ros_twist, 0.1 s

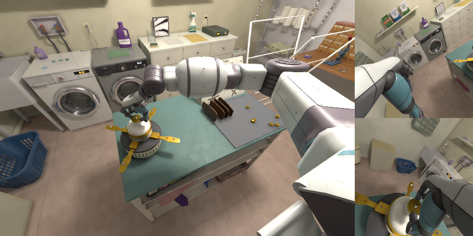R 645 -46 207, -1 -1 -100, 68 73 -1, 22, tips 24 29 133, 25 88 134, 9 55 79. L 455 477 558, 0 0 -100, -100 0 0, 119, tips 21 14 152, 30 -130 154, 6 -130 154. Base. Head -25 46. Camera 151 -34 685, 63 -29 -72, -42 -91 0

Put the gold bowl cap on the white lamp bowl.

right_twist: {linear: {x: 0.000, y: 0.000, z: 0.000}, angular: {x: 0.00, y: 0.00, z: 0.00}}
right_gripper: {position: 0.007}
right_thumb: {thumb_x: 0.000, thumb_y: 0.000, thumb_z: 0.000}
right_index: {index_x: 0.000, index_y: 0.000, index_z: 0.000}
right_middle: {middle_x: 0.000, middle_y: 0.000, middle_z: 0.000}
left_twist: {linear: {x: 0.000, y: 0.000, z: 0.000}, angular: {x: 0.00, y: 0.00, z: 0.00}}
left_gripper: {position: 0.119}
left_thumb: {thumb_x: 0.000, thumb_y: 0.000, thumb_z: 0.000}
left_index: {index_x: 0.000, index_y: 0.000, index_z: 0.000}
left_middle: {middle_x: 0.000, middle_y: 0.000, middle_z: 0.000}
cmd_vel: {linear: {x: 0.000, y: 0.000}, angular: {z: 0.00}}
head: {pan: 0.00, tilt: 0.00}
